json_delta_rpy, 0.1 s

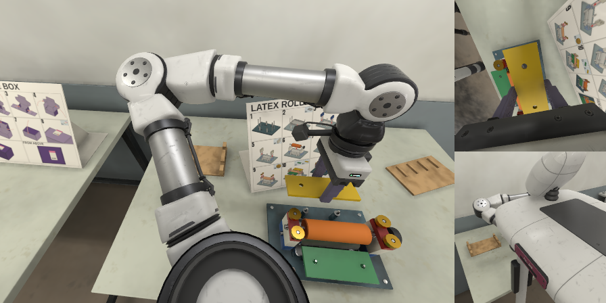R 469 -196 205, -10 0 -99, 99 -1 -10, 55. Base. Head 4 50. Camera 246 6 572, 64 5 -77, 7 -100 0

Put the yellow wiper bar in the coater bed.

{"arm": {"position": {"x": -0.1, "y": -17.2, "z": -13.2}, "rotation": {"roll": 0.2, "pitch": 0.4, "yaw": 0.0}, "grip": 0.39}}
